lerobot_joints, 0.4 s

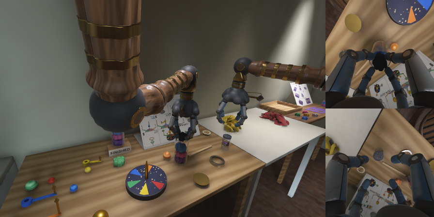R joints -96 -41 76 108 36 -91 -62, 556 -360 201, 8 -2 -100, 0 100 -2, 90, tips 0 -55 179, 55 0 179, 0 55 179, -55 0 178. L joints 9 21 -58 88 17 -99 -32, 542 -72 158, -1 1 -100, -15 99 1, 46, tips 0 32 178, 33 0 178, 0 -33 178, -34 0 178. Torso joints 591. Base. Camera -36 247 516, 89 -32 -33, -33 -94 4
{"right_j1.pos": -96.3, "right_j2.pos": -41.4, "right_j3.pos": 76.0, "right_j4.pos": 107.5, "right_j5.pos": 36.5, "right_j6.pos": -90.6, "right_j7.pos": -61.9, "right_grip.pos": 46, "right_thumb_x.pos": 0.0, "right_thumb_y.pos": -54.5, "right_thumb_z.pos": 178.6, "right_index_x.pos": 54.8, "right_index_y.pos": -0.1, "right_index_z.pos": 178.7, "right_middle_x.pos": 0.1, "right_middle_y.pos": 54.6, "right_middle_z.pos": 178.7, "right_ring_x.pos": -55.1, "right_ring_y.pos": -0.4, "right_ring_z.pos": 178.5, "left_j1.pos": 9.1, "left_j2.pos": 20.5, "left_j3.pos": -57.5, "left_j4.pos": 88.0, "left_j5.pos": 17.4, "left_j6.pos": -99.2, "left_j7.pos": -31.7, "left_grip.pos": 24, "left_thumb_x.pos": 0.0, "left_thumb_y.pos": 32.1, "left_thumb_z.pos": 178.0, "left_index_x.pos": 32.6, "left_index_y.pos": 0.1, "left_index_z.pos": 177.5, "left_middle_x.pos": -0.2, "left_middle_y.pos": -33.4, "left_middle_z.pos": 177.9, "left_ring_x.pos": -34.0, "left_ring_y.pos": 0.1, "left_ring_z.pos": 177.7, "t1.pos": 590.6, "forward.pos": 0.0, "left.pos": 0.0, "turn_left.pos": 0.0}

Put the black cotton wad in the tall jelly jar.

{"right_j1.pos": -96.3, "right_j2.pos": -41.4, "right_j3.pos": 76.0, "right_j4.pos": 107.5, "right_j5.pos": 36.5, "right_j6.pos": -90.6, "right_j7.pos": -61.9, "right_grip.pos": 46, "right_thumb_x.pos": 0.0, "right_thumb_y.pos": -54.5, "right_thumb_z.pos": 178.6, "right_index_x.pos": 54.9, "right_index_y.pos": -0.1, "right_index_z.pos": 178.7, "right_middle_x.pos": 0.1, "right_middle_y.pos": 54.9, "right_middle_z.pos": 178.7, "right_ring_x.pos": -55.2, "right_ring_y.pos": -0.4, "right_ring_z.pos": 178.4, "left_j1.pos": 9.2, "left_j2.pos": 20.4, "left_j3.pos": -57.6, "left_j4.pos": 88.0, "left_j5.pos": 17.2, "left_j6.pos": -98.9, "left_j7.pos": -31.8, "left_grip.pos": 26, "left_thumb_x.pos": 0.0, "left_thumb_y.pos": 35.2, "left_thumb_z.pos": 178.1, "left_index_x.pos": 35.5, "left_index_y.pos": 0.1, "left_index_z.pos": 177.7, "left_middle_x.pos": -0.1, "left_middle_y.pos": -36.4, "left_middle_z.pos": 178.0, "left_ring_x.pos": -37.1, "left_ring_y.pos": 0.1, "left_ring_z.pos": 177.9, "t1.pos": 590.6, "forward.pos": 0.1, "left.pos": 0.1, "turn_left.pos": 0.0}
